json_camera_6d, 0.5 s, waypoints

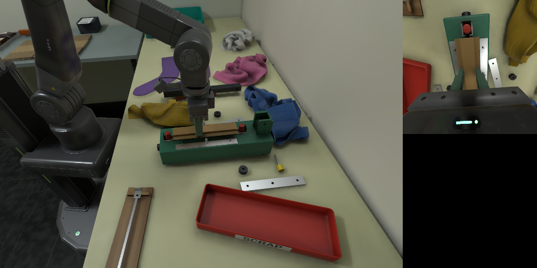R -8 -18 620, 4 70 71, -10 -70 70, 27. Base. Camera 529, -4 -71 -71
{"arm": {"position": [-0.008, -0.018, 0.620], "rotation": [-0.994, 0.099, -0.044, -0.101, -0.703, 0.704], "gripper": 0.027}, "base": [0.000, 0.000, 0.000]}

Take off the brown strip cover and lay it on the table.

{"arm": {"position": [-0.026, 0.038, 0.564], "rotation": [-0.994, 0.099, -0.044, -0.101, -0.703, 0.704], "gripper": 0.024}, "base": [0.000, 0.000, 0.000]}
